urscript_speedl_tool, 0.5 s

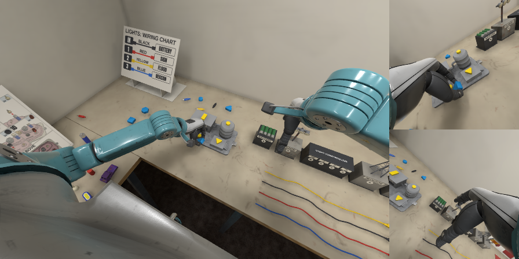R 241 348 269, 0 100 0, 48 0 88, 96, tips 15 -12 123, 21 106 124, 4 106 125. L 25 544 379, 27 96 -7, -50 8 -86, 9, tips 15 -29 124, 15 -63 126, 7 -44 63. Base. Head 29 52. Camera 610, 0 78 62, 100 0 0

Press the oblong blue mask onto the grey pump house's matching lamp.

speedl(in_tool([0.000, 0.000, 0.000, 0.00, 0.00, 0.00]), a=5) # right
rq_move(0) # right
set_thumb([0.000, 0.000, 0.000]) # right
set_index([0.000, 0.000, 0.000]) # right
set_middle([0.000, 0.000, 0.000]) # right
speedl(in_tool([-0.016, 0.015, -0.006, 0.06, -0.15, 0.54]), a=5) # left
rq_move(255) # left
set_thumb([0.000, 0.000, 0.000]) # left
set_index([0.000, 0.000, 0.000]) # left
set_middle([0.000, 0.000, 0.000]) # left
set_base([0.000, 0.000, 0.000])
set_head([0.00, 0.00])
